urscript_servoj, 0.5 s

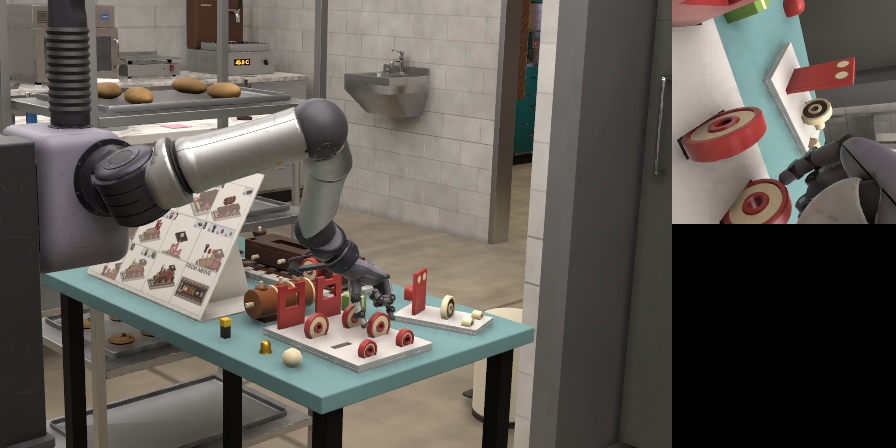R joints 118 37 31 111 -135 -58 84, 521 -219 45, 0 -44 -90, 100 2 0, 37, tips 13 5 104, 13 73 105, 5 37 62, -8 34 55. Torso joints 832. Base. Camera -704 -1476 615, 65 73 -22, 75 -66 2
servoj([2.0634, 0.6535, 0.5375, 1.9407, -2.3499, -1.0066, 1.4648])
rq_move(137)
set_thumb([0.013, 0.005, 0.104])
set_index([0.013, 0.073, 0.105])
set_middle([0.005, 0.037, 0.062])
set_ring([-0.008, 0.034, 0.055])
set_torso([0.832])
set_base([0.000, 0.000, 0.0000])

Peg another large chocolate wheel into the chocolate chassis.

servoj([2.0396, 0.6463, 0.5367, 1.9305, -2.3708, -1.0035, 1.4855])
rq_move(158)
set_thumb([0.013, 0.010, 0.104])
set_index([0.013, 0.069, 0.106])
set_middle([0.005, 0.036, 0.062])
set_ring([-0.008, 0.034, 0.054])
set_base([0.000, 0.000, 0.0002])
